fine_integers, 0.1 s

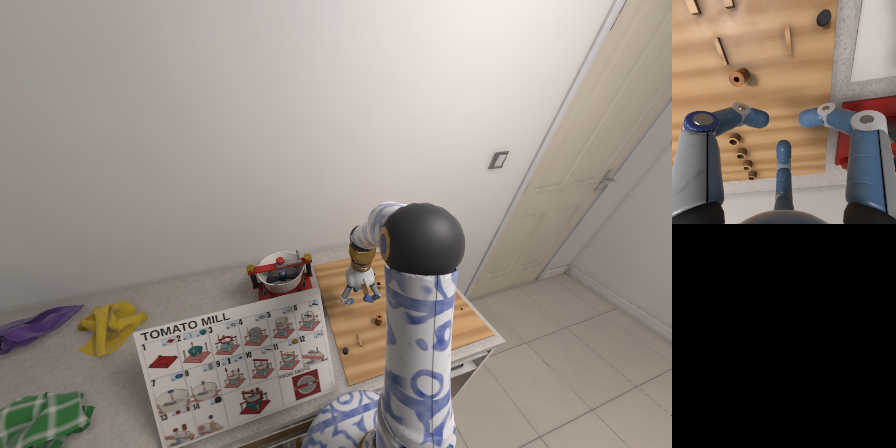R 451 -81 998, 0 1 -100, 62 78 1, 37, tips 0 -27 132, 23 13 133, -23 13 132. Base. Camera 24 125 1621, 78 -24 -57, -30 -96 0
45108,-8085,99807,-10366,-29655,-149,3723,0,-2654,13224,2331,1295,13262,-2314,1319,13247,0,0,0

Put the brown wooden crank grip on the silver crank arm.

42331,-12166,96030,-10677,-29546,-173,3749,0,-2660,13173,2356,1302,13274,-2256,1298,13197,3,-7,-5
